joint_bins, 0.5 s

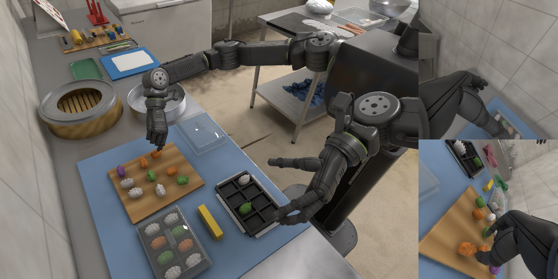R joints 63 59 -58 71 109 -64 -85, 600 -360 89, 35 -3 -93, 19 98 4, 20, tips 13 17 104, 13 62 105, 5 37 62, -8 34 56, -18 33 50. L joints 134 32 -120 125 -128 69 3, 545 58 315, 65 -59 -48, -61 -78 14, 81, tips 13 10 103, 18 -89 104, 3 -90 105, -11 -90 102, -24 -88 86. Torso joints 707. Camera 772 182 671, -40 -57 -72, -82 57 0

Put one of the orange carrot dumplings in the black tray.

128 127 129 124 128 126 126 62 128 128 128 128 128 128 128 128 128 128 128 128 128 128 128 128 128 128 128 128 128 128 255 128 128 128 128 128 128 128 128 128 128 128 128 128 128 128 128
